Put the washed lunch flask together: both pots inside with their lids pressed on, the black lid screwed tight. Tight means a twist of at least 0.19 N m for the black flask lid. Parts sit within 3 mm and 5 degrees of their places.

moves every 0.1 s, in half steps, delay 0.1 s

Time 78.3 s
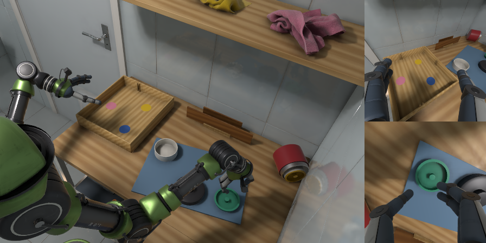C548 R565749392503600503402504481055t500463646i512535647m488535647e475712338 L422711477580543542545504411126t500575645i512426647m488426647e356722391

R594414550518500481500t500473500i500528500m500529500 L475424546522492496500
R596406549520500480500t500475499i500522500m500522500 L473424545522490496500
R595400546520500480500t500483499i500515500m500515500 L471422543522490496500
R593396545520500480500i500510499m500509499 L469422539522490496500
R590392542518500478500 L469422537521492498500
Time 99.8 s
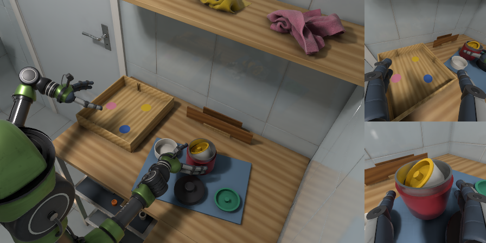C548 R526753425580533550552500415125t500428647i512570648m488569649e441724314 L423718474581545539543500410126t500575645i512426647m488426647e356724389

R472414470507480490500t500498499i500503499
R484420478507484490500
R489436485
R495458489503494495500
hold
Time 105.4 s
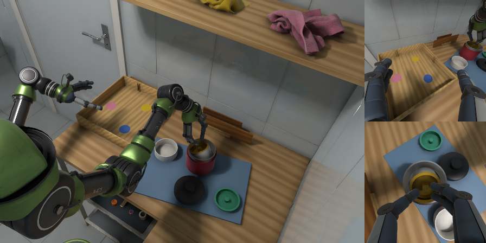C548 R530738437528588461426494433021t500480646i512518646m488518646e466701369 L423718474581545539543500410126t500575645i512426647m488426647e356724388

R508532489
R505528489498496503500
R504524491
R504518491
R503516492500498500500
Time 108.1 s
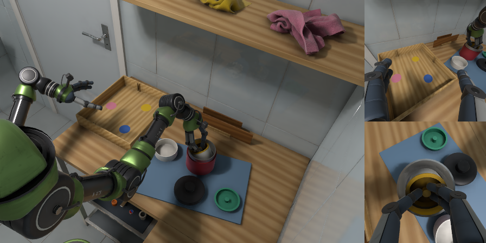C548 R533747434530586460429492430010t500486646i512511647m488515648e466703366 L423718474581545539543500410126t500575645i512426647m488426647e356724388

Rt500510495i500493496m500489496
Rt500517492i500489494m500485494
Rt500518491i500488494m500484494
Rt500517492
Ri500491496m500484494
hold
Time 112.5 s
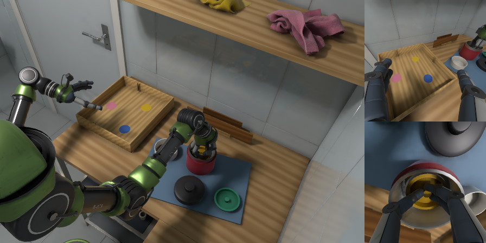C548 R535753430497600503402497481004t500489645i512506646m488514647e470708355 L423718474581545539543500410126t500575645i512426647m488426647e356724388

Rt500499500i500506499m500506499
Rt500501500i500506499
Rt500502500i500506499m500507499
Ri500505501m500505501
Rt500502499i500502501m500502501
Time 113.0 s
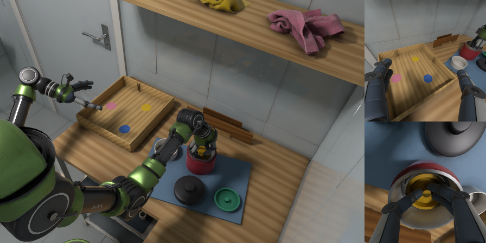C548 R535753430497600503402498481013t500487646i512513644m488520646e470709355 L423718474581545539543500410126t500575645i512426647m488426647e356724388

Ri500499501m500500502
Rm500498502
hold
Rm500499500
Rm500500499
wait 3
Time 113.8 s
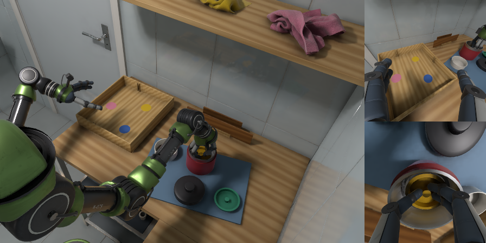C548 R535753430497600503402498481013t500487646i512513645m488520647e470709355 L423718474581545539543500410126t500575645i512426647m488426647e356724388

R500502497501500498500
R500500497501500496500
R500500497500500493500
R500498497500500493500
hold
hold
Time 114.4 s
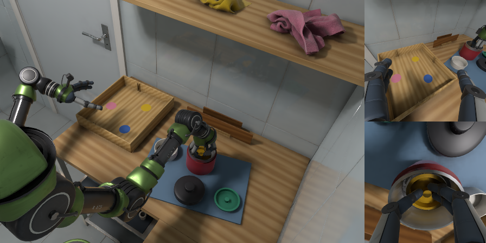C548 R536753430501600504402502481013t500487645i512513645m488520647e469710354 L423718474581545539543500410126t500575645i512426647m488426647e356724388

R498498499501500498500
Rt500501500
Rm500501499
hold
hold
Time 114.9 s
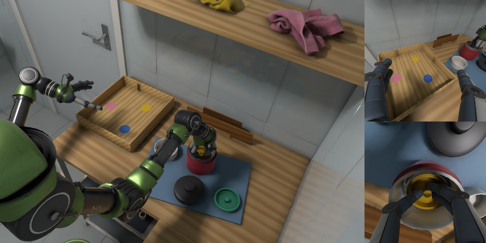C548 R536753430502600504402502481012t500487645i512513645m488520647e469710354 L423718474581545539543500410126t500575645i512426647m488426647e356724388

R501496498m500502500
R501494498m500503501
R503490500m500504502
R503484500m500502502
R503472500i500500501m500499500
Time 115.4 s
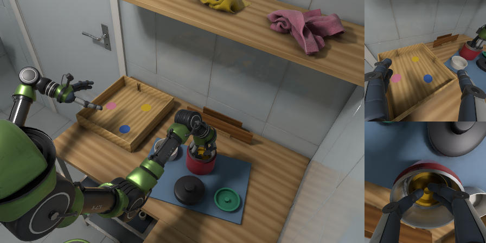C548 R536753431502600504402502481013t500488645i512513645m488523647e469710354 L423718474581545539543500410126t500575645i512426647m488426647e356724388

R501460498i500501501
R501444498499500502500
R500434497496500502500
R498436499493500503500
R498444499493500503500
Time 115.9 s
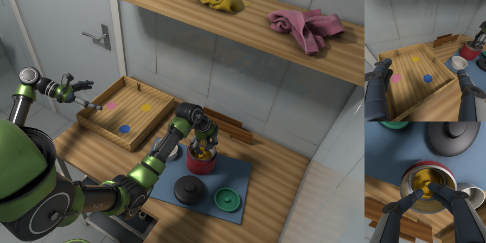C548 R536744430501600503402502481013t500488645i512514646m488522647e470708356 L423718474581545539543500410126t500575645i512426647m488426647e356724388

R498462499
hold
hold
hold
hold
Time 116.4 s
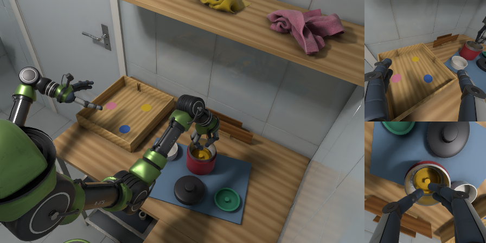C548 R536738431500600501402500481013t500488645i512514646m488522647e471706358 L423718474581545539543500410126t500575645i512426647m488426647e356724388

hold
R508500481t500492500i500505500m500497499
R518500461
R534502431
R548504406m500499500
R559508387
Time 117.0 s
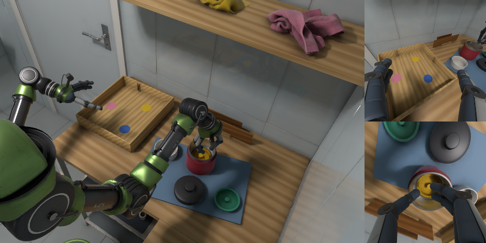C548 R541738423500600501402500481021t500480645i512518646m488519646e472708354 L423718474581545539543500410126t500575645i512426647m488426647e356724388

R563514378
R564530376
R562544379497500500500
R556556388
R551558398
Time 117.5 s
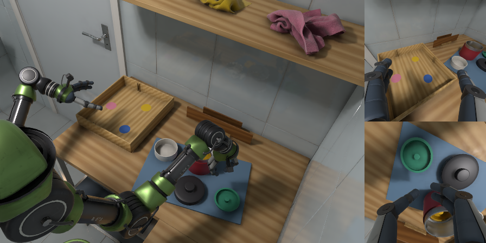C548 R552743402500600500402500481022t500480645i512519646m488519646e473712344 L423718474581545539543500410126t500575645i512426647m488426647e356724388

R539550418
R530538438
R517522463
R508512481
hold
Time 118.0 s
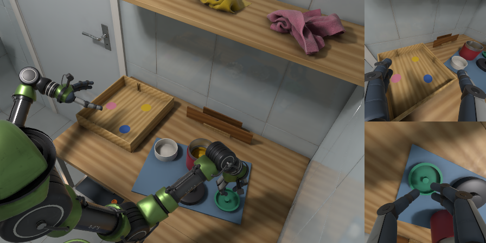C548 R559752389500600500402499481022t500480645i512519646m488519646e473715337 L423718474581545539543500410126t500575645i512426647m488426647e356724388

hold
hold
hold
R498516496
R498532496
R498548496
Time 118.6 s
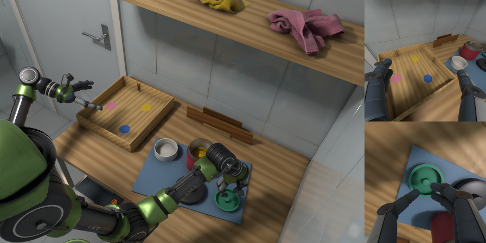C548 R560753388500600499402500481022t500480645i512519646m488519646e473715336 L423718474581545539543500410126t500575645i512426647m488426647e356724388

R498552499503500500500
R498550499
R498546499
R498540499
R498536499
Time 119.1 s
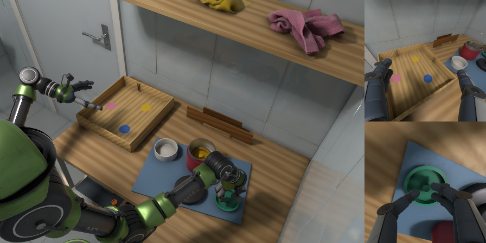C548 R560763388500600500402500481022t500480645i512519646m488519646e472716335 L423718474581545539543500410126t500575645i512426647m488426647e356724388

R498524499
hold
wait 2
R498500499
hold
hold
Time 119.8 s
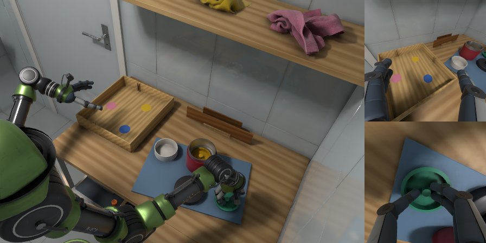C548 R560767388500600501402500481022t500480645i512519646m488519646e471716335 L423718474581545539543500410126t500575645i512426647m488426647e356724388

hold
hold
Rt500499500
hold
R498500499
hold
Rt500499501
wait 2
Rt500505500i500496500m500495500
R498502499
Rt500506500
Rt500505500i500496500m500495500
R497502498500502500500t500505500i500496500m500495500
Rt500506500i500501500m500495500
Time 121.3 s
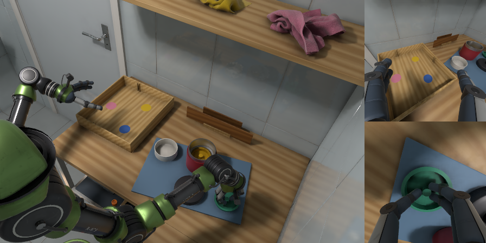C548 R560767388500600501402500481012t500485646i512515646m488514647e471716335 L423718474581545539543500410126t500575645i512426647m488426647e356724388

Rt500501500i500499500m500499500
R498500499499502502500t500507497i500495498m500495498
R496482499t500513493i500489496m500490495
R488460499t500517491i500486494m500487493
R467432501i500487495m500487494
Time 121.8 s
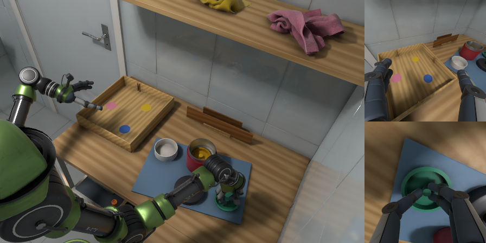C548 R559767388500600500402500483008t500488645i512514646m488512647e471716335 L423718474581545539543500410126t500575645i512426647m488426647e356724388

R438420505t500515493i500487495
R403428512
R379444522
R362464531499498502500
R356476540
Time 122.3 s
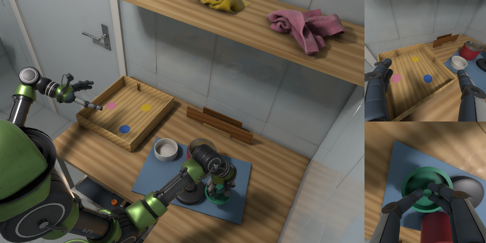C548 R547754390500600500402500483007t500489644i512513646m488511646e464719333 L423718474581545539543500410126t500575645i512426647m488426647e356724388

R360482552
R365484565
R374486580
R384488594500498503500
R399492610
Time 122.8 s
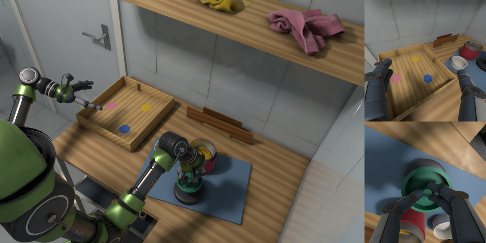C548 R520750400500600500402500482007t500489644i512513646m488511646e454721331 L423718474581545539543500410126t500575645i512426647m488426647e356724388

R417496623
R432498633
R445498638
R457500636499500502500
R468502630
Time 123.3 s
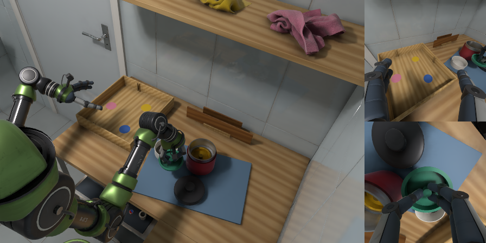C548 R503750426499600499402499481007t500489644i512513646m488511646e454716348 L423718474580545539543500410126t500575645i512426647m488426647e356724388

R478502607
R486500581502498501500
R492500549
hold
hold
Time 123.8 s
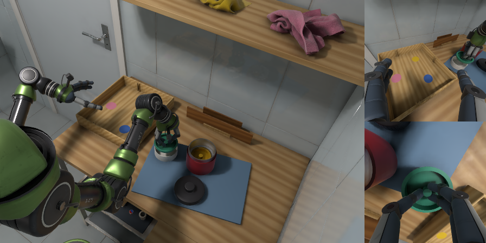C548 R499750444498600499402498481007t500489644i512513646m488511646e456710360 L423718474581545539543500410126t500575645i512426647m488426647e356724388

Rt500514494i500486494m500487495
hold
hold
R500498497
hold
R501496496
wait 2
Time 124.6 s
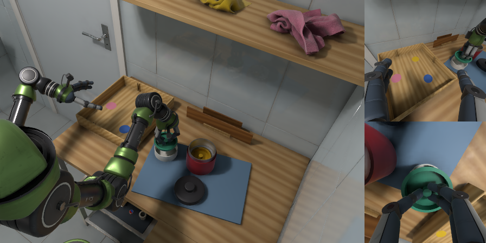C548 R499750445498600499402498480007t500489645i512513646m488511646e456709361 L423718474581545539543500410126t500575645i512426647m488426647e356724388

hold
R501514498500502500500t500517492i500484493m500485493
R501528498501502498500t500522488i500480491m500480491
R501536498t500523487i500479490m500480490
R500536497
R500532497
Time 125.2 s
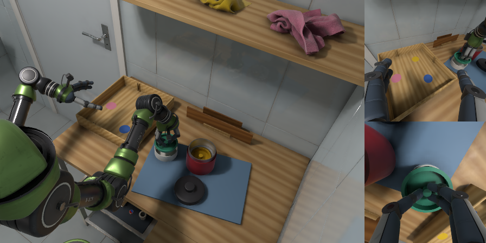C548 R499753445499600499402498481006t500489644i512512646m488511646e456710360 L423718474581545539543500410126t500575645i512426647m488426647e356724388

R500532497
R500530497
R500530497
R500528497
R500528497
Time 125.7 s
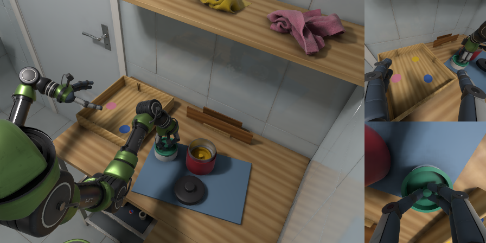C548 R499760445499600500402499481006t500489644i512512646m488511646e455710360 L423718474581545539543500410126t500575645i512426647m488426647e356724388

R500528497
R500536497
R500536497t500524487i500481492m500481491
hold
hold
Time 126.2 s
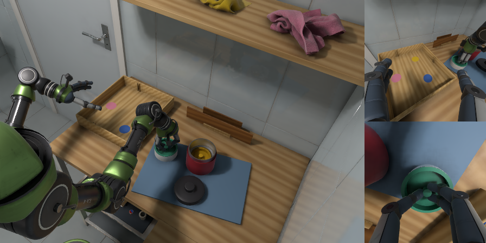C548 R499762445499600501402500481005t500489643i512513645m488511645e456710360 L422718473581545539543500410126t500575645i512426647m488426647e356723389

hold
R500512497
R500488497
R503452495
R509414494
R518376488
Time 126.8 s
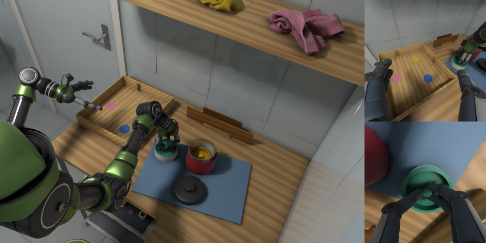C548 R499759445499600499402498481005t500490644i512513646m488511646e456710360 L423719475580545539543500410126t500575645i512426647m488426647e356724389

R528362481
R553368474
R578386467
R604424458499500502500
R623456452
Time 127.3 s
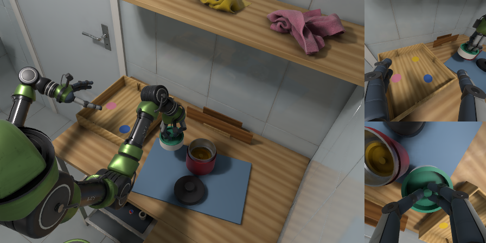C548 R506737442499600500402499481005t500490643i512513646m488511646e460708362 L423718474581545539543500410126t500575645i512426647m488426647e356724388

R629480447
R623490448
R603494456502500501500
R577498464
R547498479t500523488i500479491m500480491
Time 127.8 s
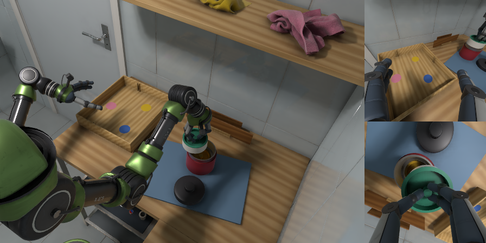C548 R530731434498600500402498481005t500490643i512513646m488511646e470705361 L423718474581545539543500410126t500575645i512426647m488426647e356724388

R523498489
R508498496
hold
hold
hold
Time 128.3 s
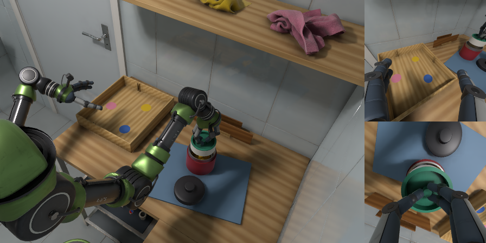C548 R536731431497600500402497481005t500490644i512513646m488511646e473704361 L423718474581545539543500410126t500575645i512426647m488426647e356724388

R500508497499500502500
R500518497498500503500
R500526497
R500532497
R498536496499500502500
R497538498
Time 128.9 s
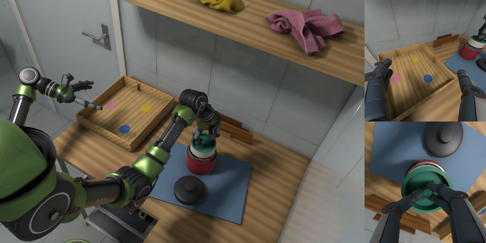C548 R536735431496600499402496481005t500490644i512513646m488511646e474704361 L423718474581545539543500410126t500575645i512426647m488426647e356724388

R498538499
R498538499
R500538497
R500534497
R500526497
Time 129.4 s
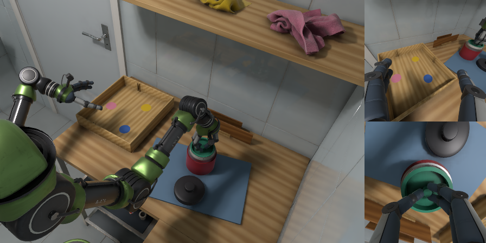C548 R536743431496600498402495481005t500490644i512513646m488511646e473705359 L423718474581545539543500410126t500575645i512426647m488426647e356724388

hold
hold
hold
Rt500518491i500484493m500485493 L512502484
R498502499500502500500t500506497i500494498m500495498 L527504465500500497500
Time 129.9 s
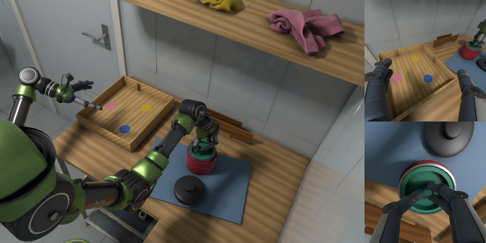C548 R536746431496600499402495481005t500490644i512513646m488511646e472705359 L423718474581545539543500410126t500575645i512426647m488426647e356724388

Rt500499500i500501500m500501500 L547506438502500494500
R500498497t500498500i500502500m500502500 L565508416504500491500
R498484496t500497500i500503500m500503500 L577510400505502489500
R496468492t500496500i500504500m500504500 L585512391505502489500
R487450473t500486501i500513500m500514500 L589514386505502489500
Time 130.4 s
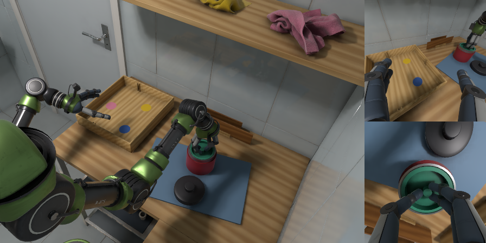C548 R536744431496600498402495482013t500486644i512517646m488515646e472705359 L436720459583540540543500410126t500575645i512426647m488426647e352723376

R479444450501500498500t500482501i500516500m500518500 L588514384504502488500
R467462420t500485501i500513500m500514500 L590514385504502488500
R459482399501500496500i500507500 L591514386504504488500
R451506386501500496500i500502500 L594514393505504489500
R451518383501498496500 L595516398505504489500
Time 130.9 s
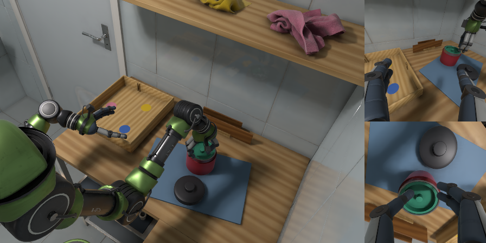C548 R531738419497600499402497482046t500469645i512531646m488531646e469710352 L453723440585533540542500409126t500575645i512426647m488426647e344722369

R454530393 L595518408504502491500
R461536406500498497500 L595518415503502492500
R470538429500500497500 L596518421502502494500
R478534448 L598518425502502494500
R488522469 L597518429
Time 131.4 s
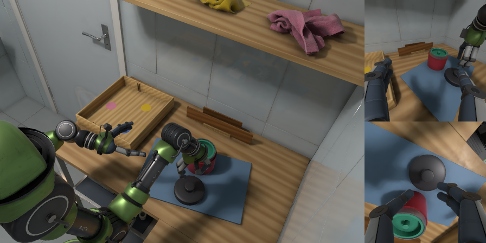C548 R524744400500600500402500481047t500468645i512531646m488531646e458720335 L472726423587528540541500409126t500575645i512426647m488426647e340722375

R493512483500500500500 L594518434502502494500
L580514444
L560512457
L537506472
hold
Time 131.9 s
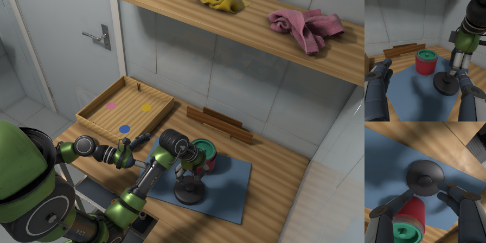C548 R523746397500600500402500481047t500468645i512531646m488531646e455721331 L488729412588525540541500409126t500575645i512426647m488426647e349724381

hold
L500498497
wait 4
R497498500
hold
hold
R497516500
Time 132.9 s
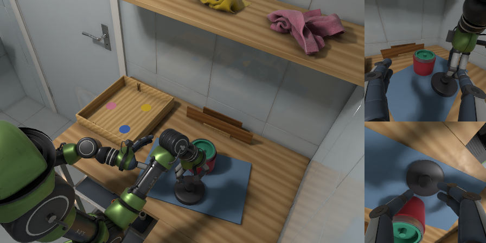C548 R523746398500600500402500481047t500468645i512531646m488531646e455721331 L490729411589525539541500409126t500575645i512426647m488426647e350724382

R497532500
R497548500
R499550502
R499550502
R497544500
